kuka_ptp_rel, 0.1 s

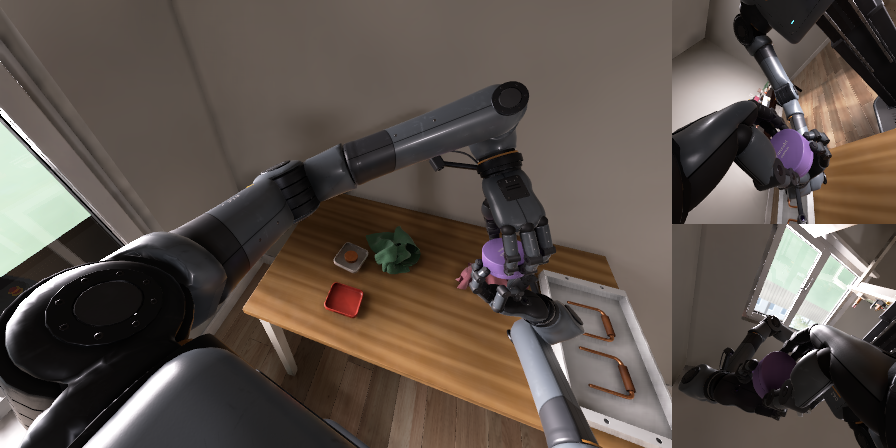R joints 24 15 -20 53 -36 109 -86, 510 -86 325, 0 36 93, -55 78 -30, 63, tips 20 8 124, 27 87 125, 6 86 124, -13 41 58. L joints 67 29 -41 84 116 -93 -85, 510 -69 355, 0 -35 -94, 83 52 -19, 62, tips 12 -8 123, 27 -86 125, 6 -88 125, -15 -79 121. Torso joints 764. Camera 119 41 719, 59 35 -73, 52 -86 0

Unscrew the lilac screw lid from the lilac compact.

R: GRIP(47.6)
R: SET_middle({middle_x 0.0, middle_y 1.1, middle_z 0.0})
L: PTP_REL {A1 -1.31, A2 1.09, A3 0.36, A4 1.91, A5 -0.51, A6 2.93, A7 3.75}
L: GRIP(47.6)
L: SET_thumb({thumb_x 1.6, thumb_y -1.0, thumb_z -0.5})
